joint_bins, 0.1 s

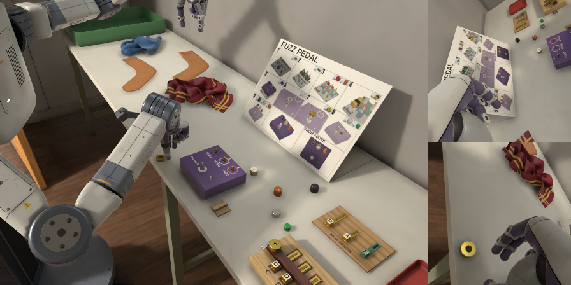R joints 50 30 -55 105 72 -73 -20, 492 -24 59, 0 1 -100, 20 98 1, 33, tips 15 23 124, 23 71 125, 6 71 125, -10 40 65, -21 39 59. L joints 87 54 -55 89 94 -86 -9, 583 270 323, 0 0 -100, -70 71 0, 38, tips 15 -11 124, 15 -83 126, 7 -44 74, -10 -40 66, -21 -39 60. Torso joints 646. Base. Camera 521 -760 627, 11 80 -60, 99 -12 1

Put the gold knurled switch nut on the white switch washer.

129 126 126 127 132 126 118 92 128 128 128 128 128 128 128 128 127 128 128 128 128 128 129 128 128 128 128 128 128 128 100 128 128 128 128 128 128 128 128 128 128 128 128 128 128 128 128 128 128 128
